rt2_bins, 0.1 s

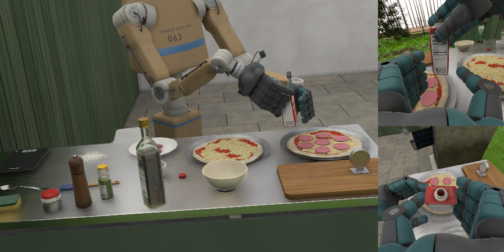R 705 -53 206, 70 47 -54, 52 -85 -6, 67, tips 0 -48 180, 43 45 183, 14 45 183, -14 45 183, -43 45 183. L 689 20 120, 52 -85 -7, -85 -51 -14, 73, tips 0 51 180, 43 -47 184, 14 -47 184, -14 -47 184, -43 -47 184. Camera 1755 -1454 741, -71 62 -34, 68 73 -10

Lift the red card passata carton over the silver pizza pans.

0 128 128 128 128 128 128 170 128 128 128 128 128 128 128 128 128 128 128 128 128 128 128 132 121 127 128 128 128 150 128 127 128 128 129 128 128 129 128 128 129 128 128 129 128
